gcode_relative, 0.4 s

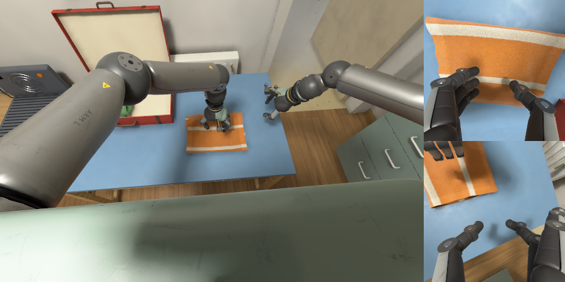R 580 -284 132, 32 30 -90, 93 -26 25, 40, tips 0 -29 145, 23 98 133, 0 28 146, -23 103 129. L 547 -60 66, 0 -2 -100, 0 100 -2, 55, tips 0 37 145, 23 -35 146, 0 -35 146, -23 -35 146. Base. Head -5 64. Camera 118 -8 804, 43 -3 -90, -8 -100 0

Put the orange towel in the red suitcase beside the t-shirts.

T1 G91 G1 X0.0 Y0.0 Z0.0 A0.0 B0.0 C0.0 S40.5
T2 G91 G1 X-0.2 Y-2.7 Z-28.9 A0.1 B-0.3 C-0.9 S54.4
